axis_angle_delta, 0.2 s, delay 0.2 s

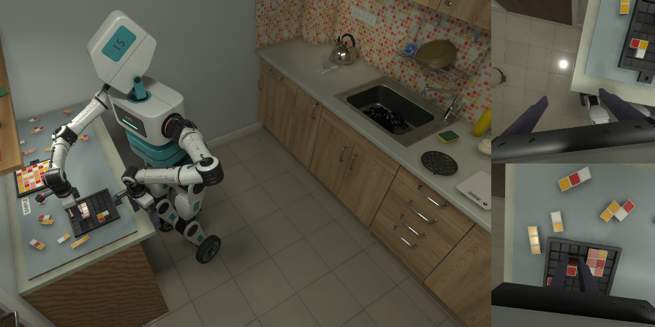R 510 -2 55, 0 0 -100, -31 -95 0, 23. L 341 270 106, 0 0 -100, 0 -100 0, 128. Base. Camera 705 1091 1256, -55 -43 -72, -63 78 1

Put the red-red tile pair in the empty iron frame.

right position: -0.1 0.0 -1.4; gripper: 1.4
left position: 0.0 0.0 0.0
base: 0.0 0.0 0.0
